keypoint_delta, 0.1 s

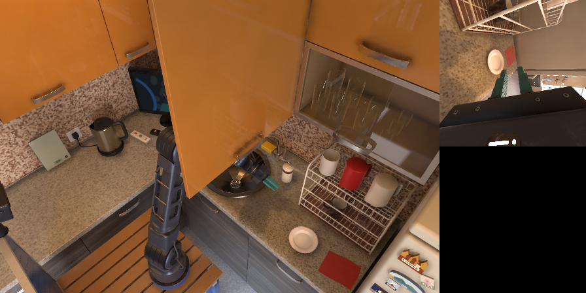R 222 1328 960, 74 41 -53, 33 -91 -23, 22. Camera 1555, -3 73 68, 100 4 0

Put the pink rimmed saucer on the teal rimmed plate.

R531557486485498481482498478
